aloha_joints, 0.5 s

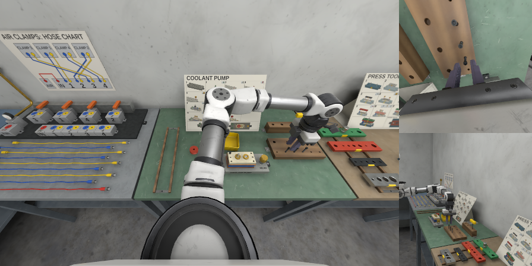R joints 4 98 93 89 82 87 -3, 609 -422 80, 0 0 -100, -100 1 0, 24. Torso joints 637. Base. Head 0 49. Camera 248 0 576, 66 0 -75, 0 -100 0
[0.070, 1.718, 1.629, 1.561, 1.425, 1.511, -0.044, 0.22, 0.637, 0.000, 0.000, 0.000, 0.001, 0.850]

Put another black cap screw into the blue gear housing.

[0.069, 1.703, 1.644, 1.569, 1.440, 1.494, -0.049, 0.03, 0.637, 0.000, 0.000, 0.000, 0.001, 0.850]
